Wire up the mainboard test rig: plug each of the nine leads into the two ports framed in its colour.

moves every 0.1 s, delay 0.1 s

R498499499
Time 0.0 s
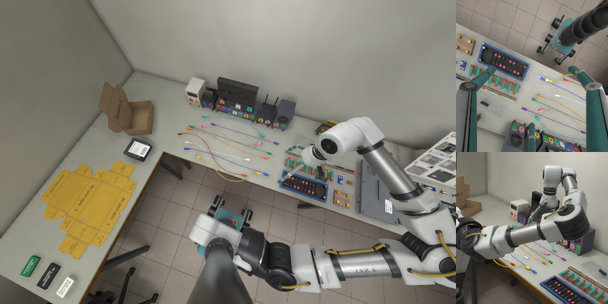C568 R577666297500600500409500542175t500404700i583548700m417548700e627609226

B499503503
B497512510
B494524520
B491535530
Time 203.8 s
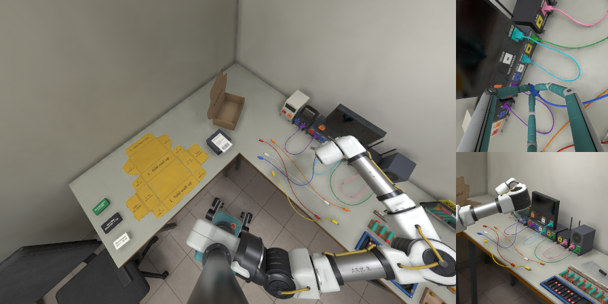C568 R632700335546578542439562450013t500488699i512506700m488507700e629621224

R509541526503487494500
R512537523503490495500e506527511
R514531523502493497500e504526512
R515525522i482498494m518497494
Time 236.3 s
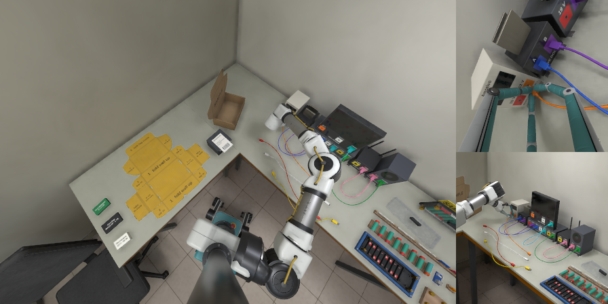C568 R604720402558563553454578458005t500496697i509505698m490505698e589635288

hold
R502498502m514496495
R504498504500501499500
R505498505
R506498506501501499500m513496496
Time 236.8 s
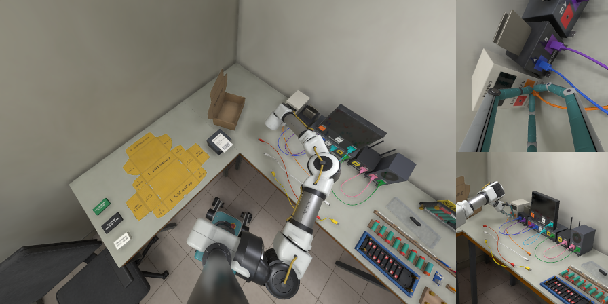C568 R605720403558563552454578458005t500496697i509506698m490506698e588636288

R507498506m512495496
R509498507t500499500i487495495
R510498507501501499500
R511499508i488493496
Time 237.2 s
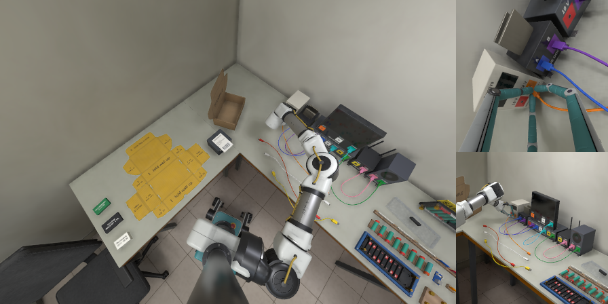C568 R606720405558562552454578458006t500496697i509508698m489508698e588637289

Rt500502499i490491497m512492496
hold
Ri489490497
hold
hold
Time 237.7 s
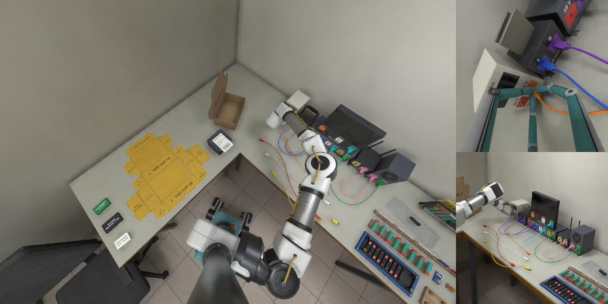C568 R606720406558563552453578458006t500498696i509509698m490508698e588638290

R500500500500500500500
hold
hold
Ri488493496m511494496
Rt500502499
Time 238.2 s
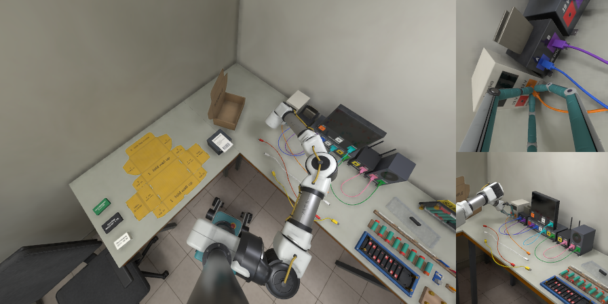C568 R605720405558563552453578458005t500497696i510506698m490506698e588637289

hold
R504499503
R507498503501500499500
R509498504501500498500
R511498504
R510499505501501498500
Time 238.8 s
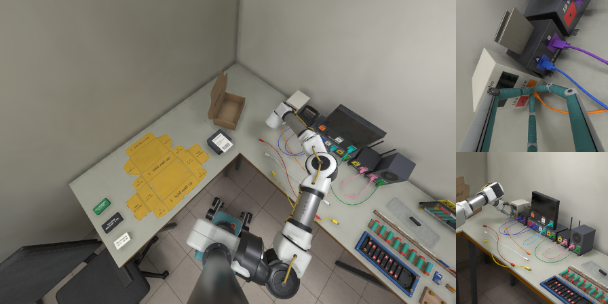C568 R606720405558563552453578458005t500498696i509508698m490507698e588637289

R510499504m511492496
hold
hold
R511499504
R512499504i489491497
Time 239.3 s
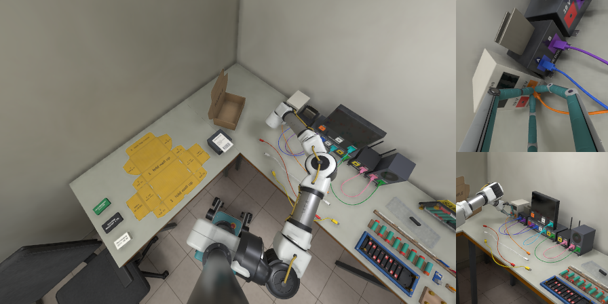C568 R606720405558562552453578458005t500498695i509508697m489508698e588638289

R514499504
R515499504
Rm512491496
hold
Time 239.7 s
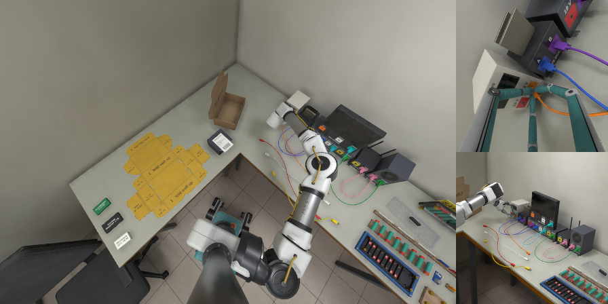C568 R607719405558563552453578458006t500499695i509509698m489509698e589638289

hold
hold
hold
R507500502t500499501
R505500501t500496502i493493498m508493498
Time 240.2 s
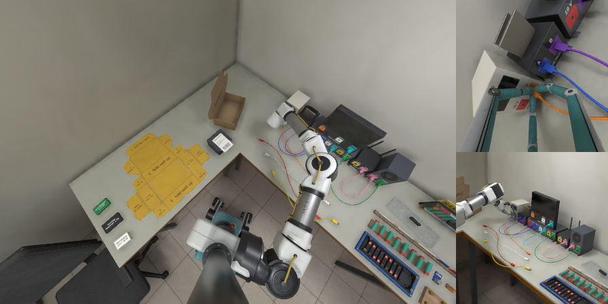C568 R608720405558563552453578458005t500498695i509508698m490508698e589638289

R503500501t500490503i500497500m501497500
R502501500t500487503i505500501m497500501
R500501499501500499500t500490502i505501502m496500502
R498500498t500489503i504502502
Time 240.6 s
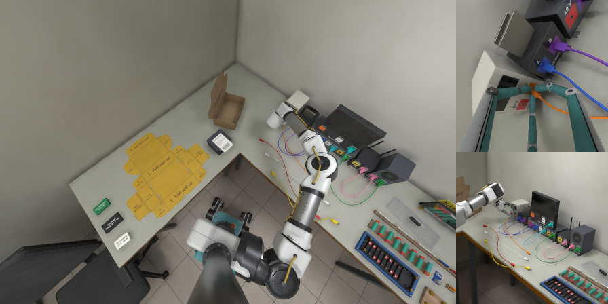C568 R607720405559562552454579459012t500492697i512507699m487508699e588638289

R496495495t500488504i502501501
R493489492t500488504
R488485487497497500500t500488503i500500499
R483484483494493501500
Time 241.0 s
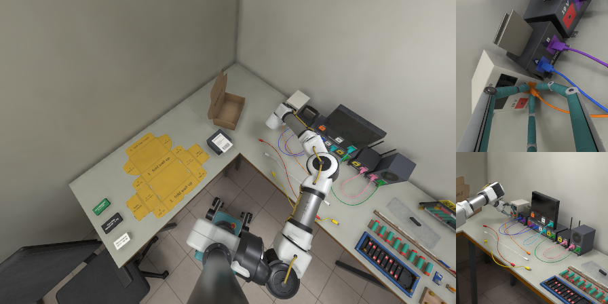C568 R605719403559562552454579459022t500483700i515509700m485508700e589635287

R481488480489488502500t500499500
R481491479487485503500t500505499
R483493481486482504500t500506499
R484495482486480504500t500504499
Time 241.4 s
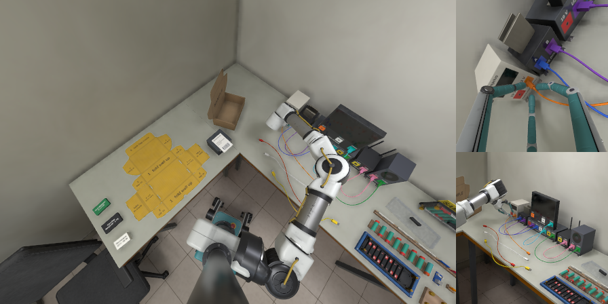C568 R599716397550569552459572444023t500481700i515508699m485508700e595630282

R486495484486479504500
R487496485487479504500
R488497486488478505500
R488497486490478505500
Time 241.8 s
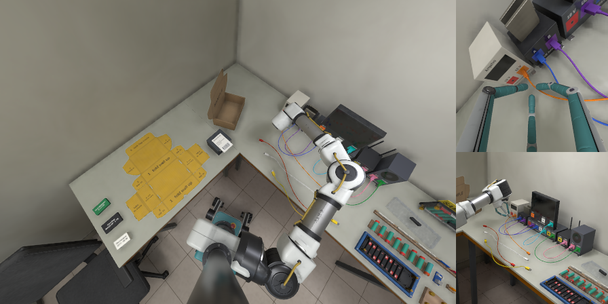C568 R593715392535579551471561426021t500483700i515508699m485508700e602629276

R489498486491477505500e520507484
R489497487492477505500e519510485
R489497487493476505500
R489498488494476505500
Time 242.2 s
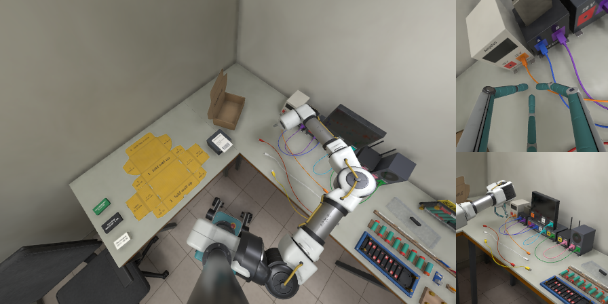C568 R589716388518586549489551415021t500483700i515508699m485508700e609632271

R490498488495476505500
R490498488496476505500
R490498488497476505500
R491499488498476506500
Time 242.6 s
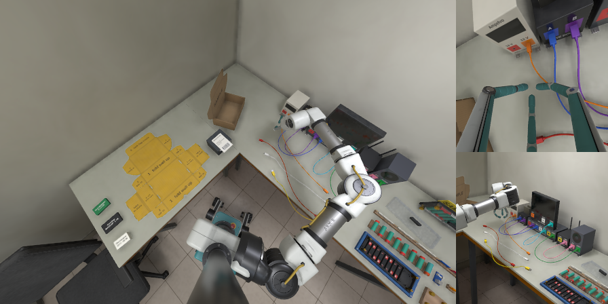C568 R584716384500589546510545411021t500483700i515508699m485508700e614637266

R491499488499476506500
R490500488500475506500
R490500488502475506500
R490499488503476507500
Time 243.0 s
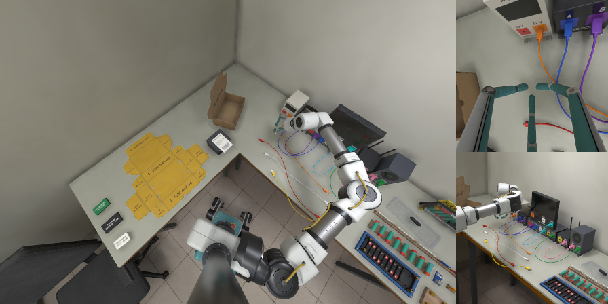C568 R580716380482589542531546416021t500483700i515508699m485508700e618644263

R490500487504476507500
R489500487505477507500
R489501487506477507500
R489502487506477508500
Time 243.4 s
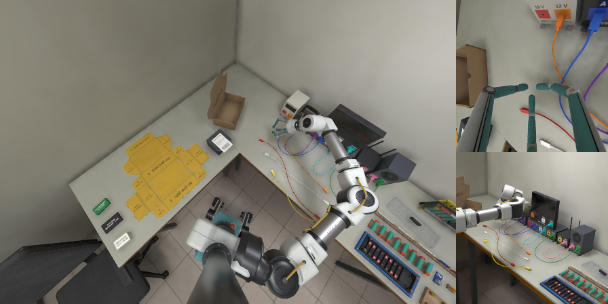C568 R576716376464585538548552429021t500483700i515508699m485508700e620652259

R488503486508477508500
R488506486509478508500
R489509486510479509500
R489513486510479509500
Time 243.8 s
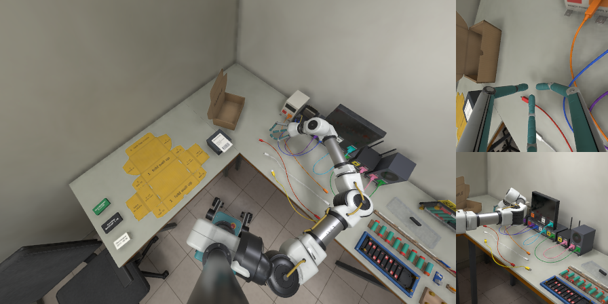C568 R571717371447578534559562448021t500483700i515508699m485508700e622661257

R488514485511480509500
R486512484511482508500
R485508484509486507500
R485506485507490505500
